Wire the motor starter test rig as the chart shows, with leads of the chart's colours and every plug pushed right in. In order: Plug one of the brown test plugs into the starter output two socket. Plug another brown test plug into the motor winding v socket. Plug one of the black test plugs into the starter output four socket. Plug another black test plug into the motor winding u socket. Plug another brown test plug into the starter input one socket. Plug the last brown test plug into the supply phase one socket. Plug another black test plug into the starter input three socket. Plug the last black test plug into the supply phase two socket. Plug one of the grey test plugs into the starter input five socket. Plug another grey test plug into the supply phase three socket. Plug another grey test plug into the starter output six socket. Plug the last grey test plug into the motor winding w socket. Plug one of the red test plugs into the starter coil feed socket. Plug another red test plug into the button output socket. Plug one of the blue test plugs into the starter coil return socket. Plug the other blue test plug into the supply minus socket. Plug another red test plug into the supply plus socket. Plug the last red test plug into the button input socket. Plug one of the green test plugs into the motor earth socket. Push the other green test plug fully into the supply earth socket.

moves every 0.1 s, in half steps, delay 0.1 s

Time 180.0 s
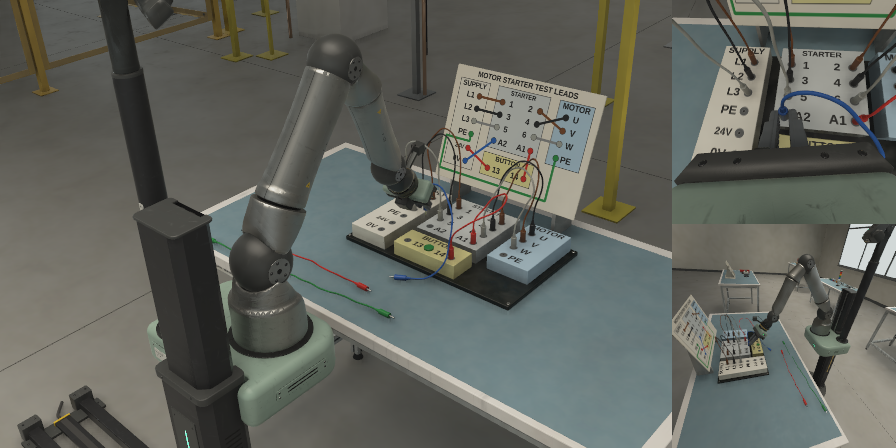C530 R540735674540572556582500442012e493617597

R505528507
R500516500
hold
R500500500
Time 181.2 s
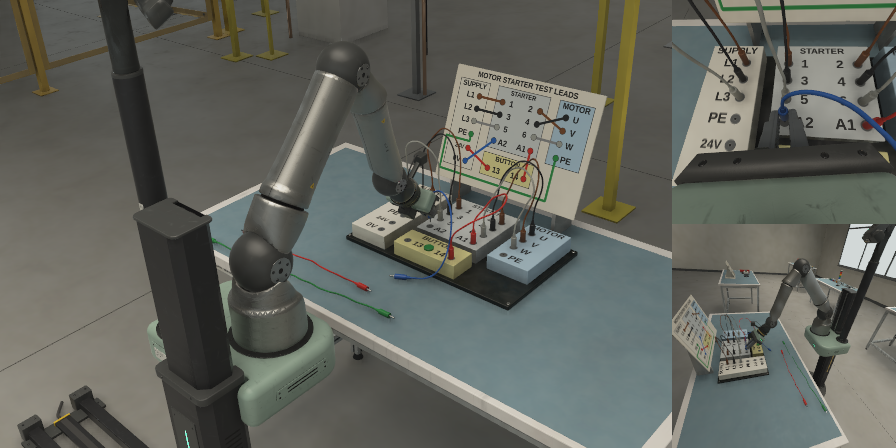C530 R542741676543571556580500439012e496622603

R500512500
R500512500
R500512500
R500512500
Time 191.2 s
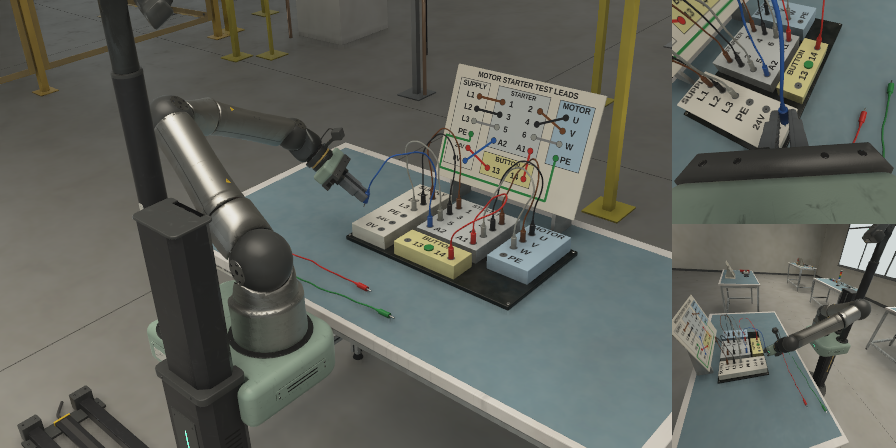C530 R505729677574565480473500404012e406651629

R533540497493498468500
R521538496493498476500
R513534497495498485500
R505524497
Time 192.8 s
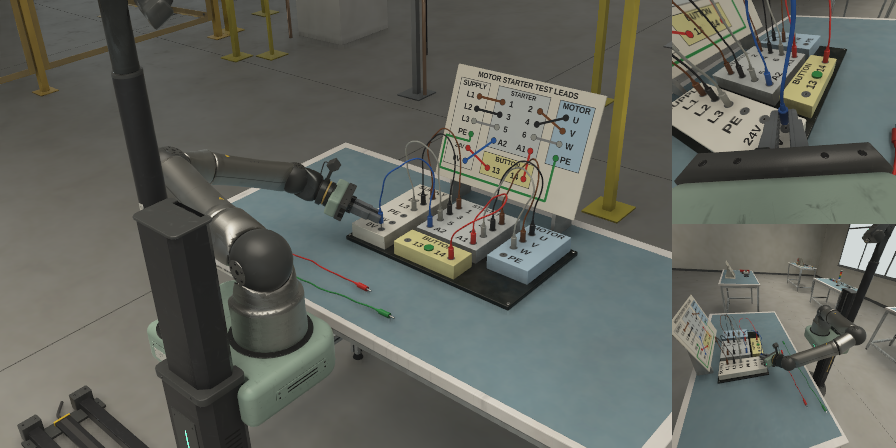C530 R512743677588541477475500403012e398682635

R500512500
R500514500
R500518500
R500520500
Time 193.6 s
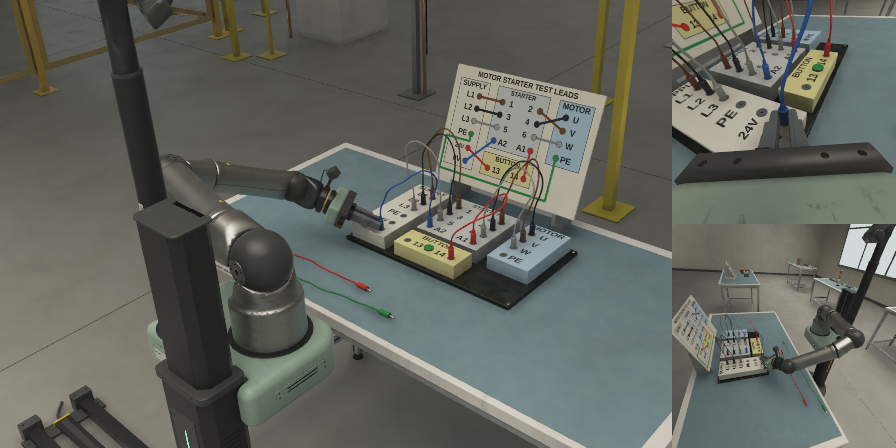C530 R512748677589539477475500403012e398687636

hold
R500508500
R500500500
hold
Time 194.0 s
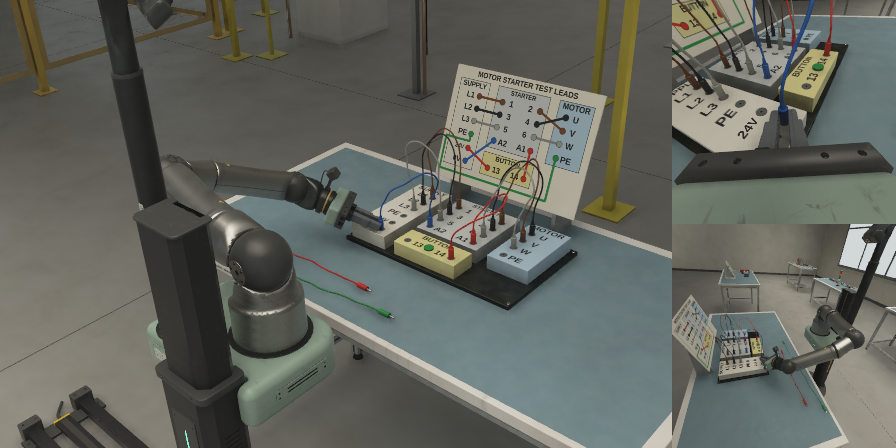C530 R512748677589540477475500403012e398687636

hold
R500500500500500500514
R500500500500500500508
hold
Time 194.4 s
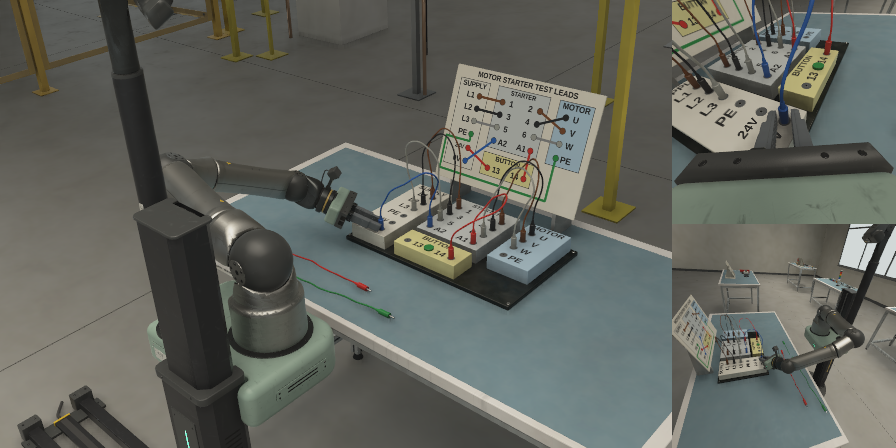C530 R512748677588541477475500403025e399686636

hold
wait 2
R491494502
R480490506
R465482509500500502500
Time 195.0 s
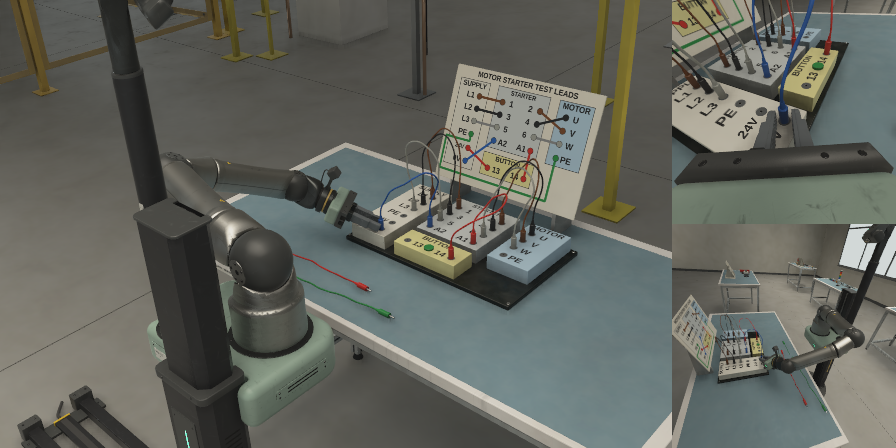C530 R511748677588541477475500403020e398685636

R454476513501502506500
R446470513505506515500
R446466513509508526500
R448462513509510533500
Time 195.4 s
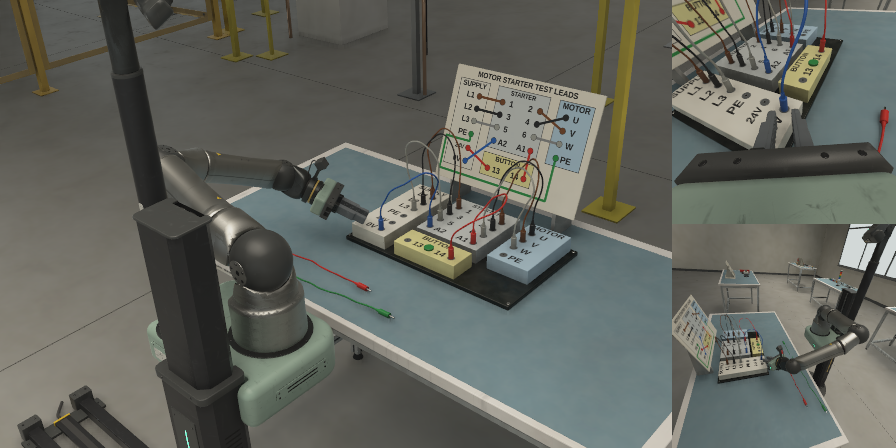C530 R502743679585546476473500404020e396678633

R448460513511512535500
R448462513513512536500
R448462513513512534500
R444466512513512534500
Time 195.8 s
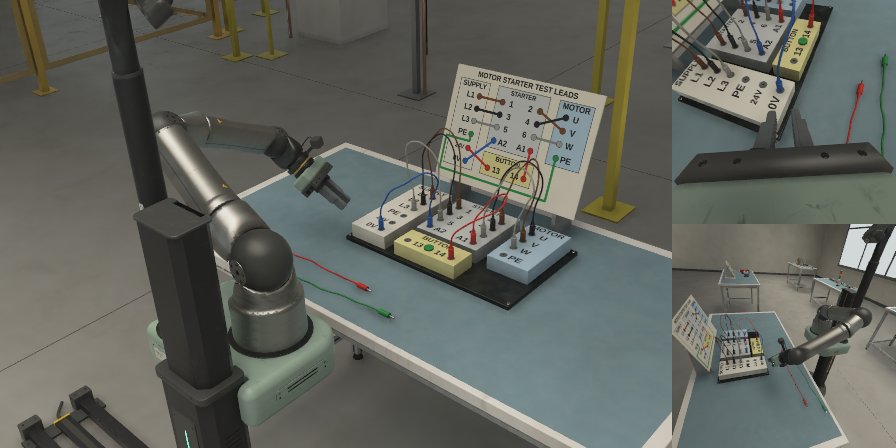C530 R490734682569568475465501406020e402657629

R442472512513510536500
R440480514515510536500
R438488513517512534500
R434494512518512532500
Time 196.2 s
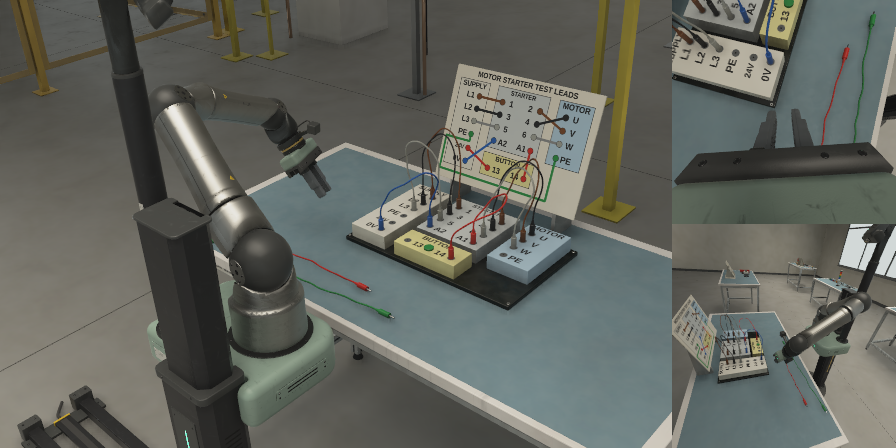C530 R478728685546586479458500409020e409643625

R434498512518512532500
R436500513518512532500
R436504513518510532500
R436506511519510533500
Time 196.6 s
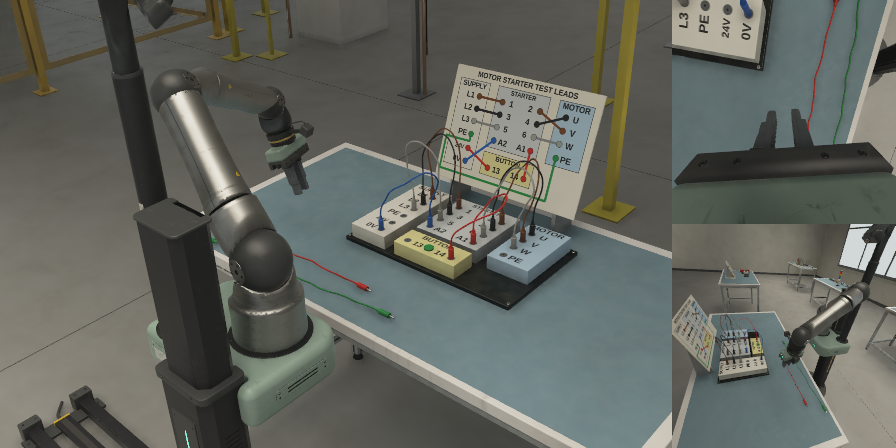C530 R463727688522597488449501414020e414634620

R436508511519510533500
R436508513520510531500e516474481
R436512513522512529500e516478483
R438520511522512529500e521478486
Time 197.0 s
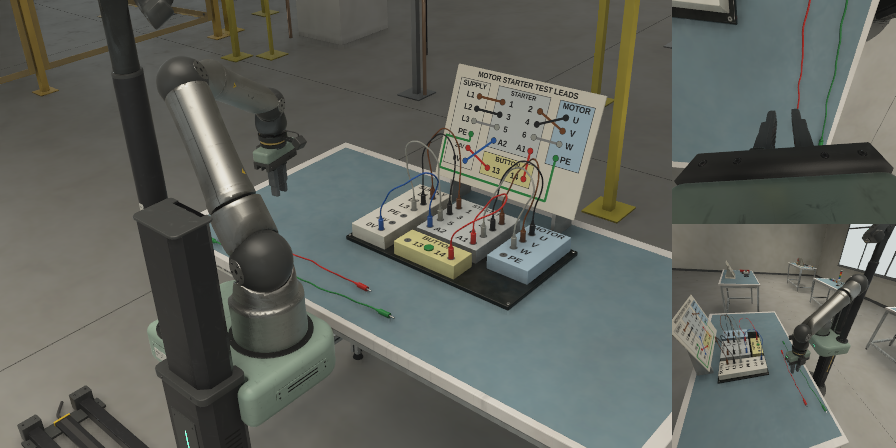C530 R449728691498600502443500418020e418627616

R445526510522510529500e528482494
R453538510524510532500e534486501
R464546506524510530500
R479546504525510528500
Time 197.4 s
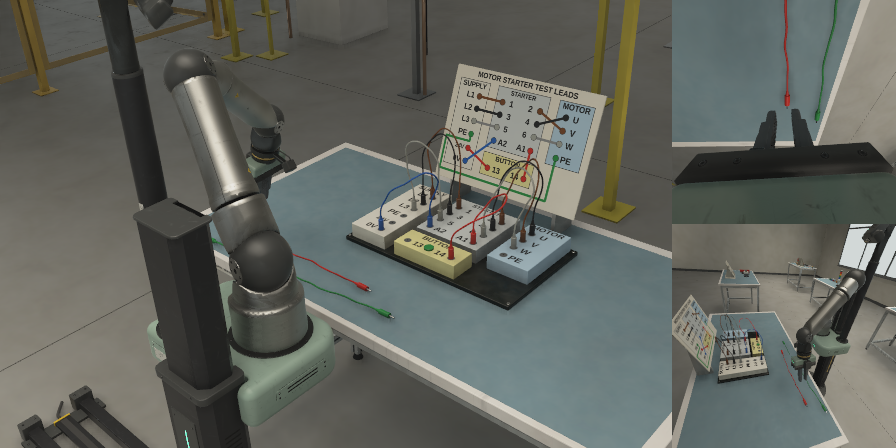C530 R436735693477595520436500423020e424623615

R489540502523510525500
R498528500517508518500
R500518500510506510500
R500508500505502505500
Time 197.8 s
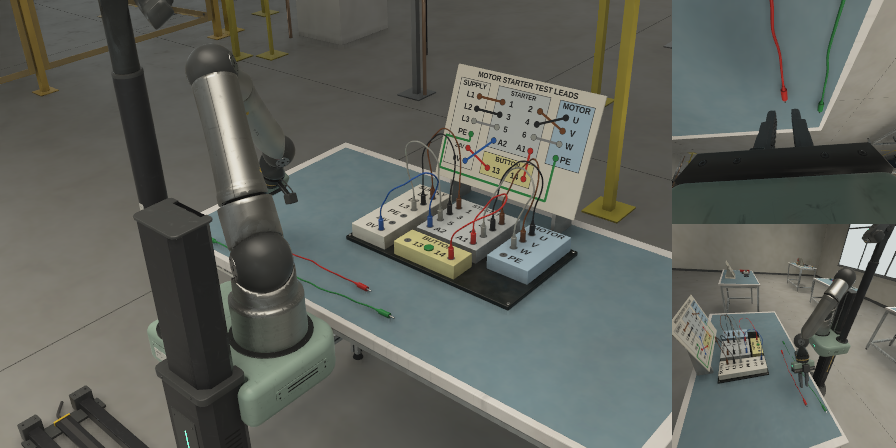C530 R433743694463585536431500428020e433623618

hold
hold
hold
R488514510507500508506
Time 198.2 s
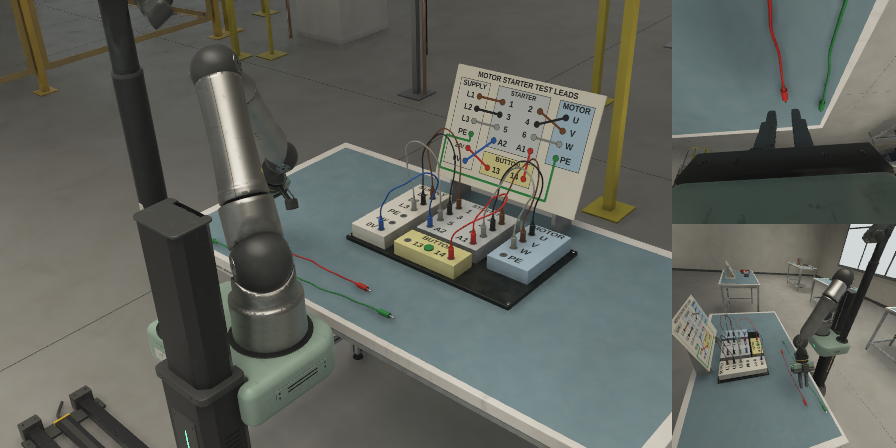C530 R433744694461584539430500429020e435624619

R477528522513498515500
R471546531517498518500
R469556530519498518500
R477554522514498513500
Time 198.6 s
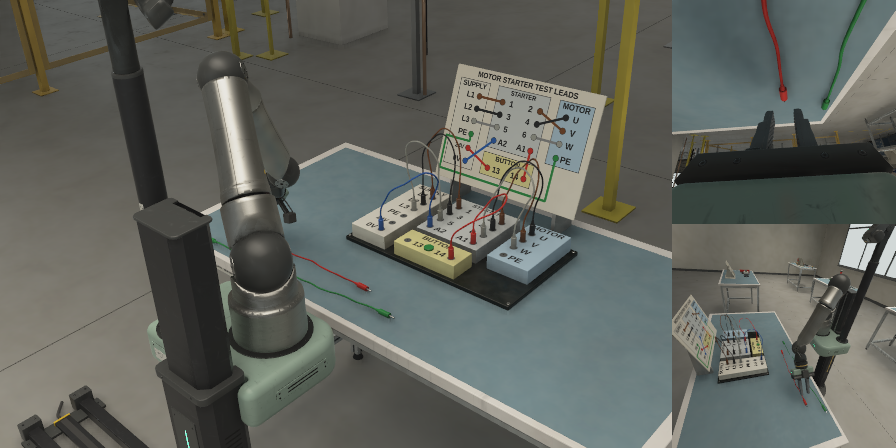C530 R428751698452575546431500428026e436629626

R487546514507498508500e492546535
R495532505
R498522502
R500510500
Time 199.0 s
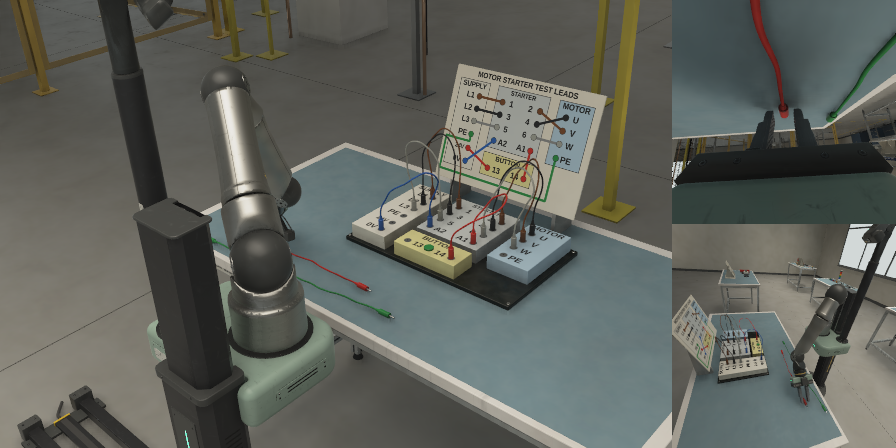C530 R425760701448570549432500427026e435639634

hold
hold
hold
R500500500500500500474
hold
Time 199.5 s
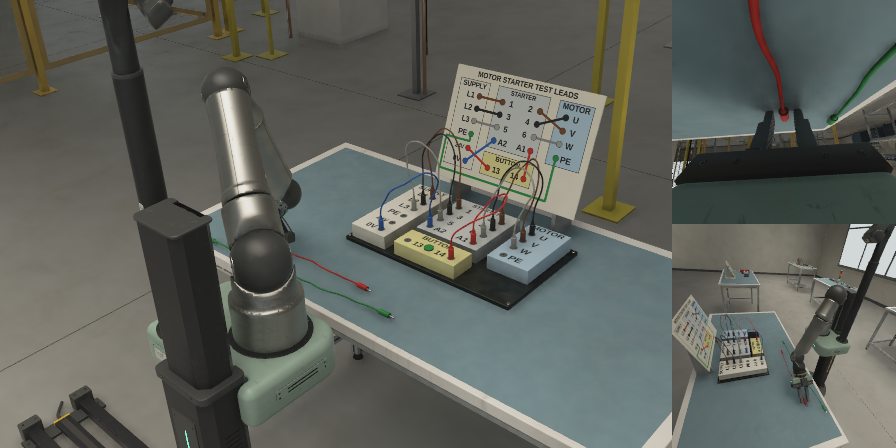C530 R425761701448570549431500427022e435640634

hold
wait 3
R500486500
R502468498498500498500
R511442496492498490500
